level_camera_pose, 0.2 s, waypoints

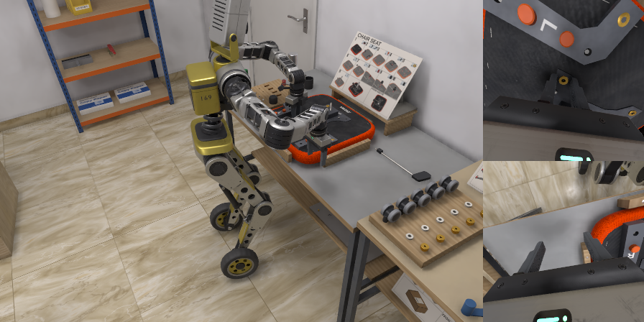R 234 1004 1262, 1 100 0, -47 0 88, 75. L 195 1042 1644, 0 100 0, 73 0 68, 26. Base. Camera 1127, -4 62 78, 100 7 0
R559751566501600500453500588075 L549760661500600500573500568026 B500500500

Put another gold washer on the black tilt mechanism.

L549760661500600500573500568032
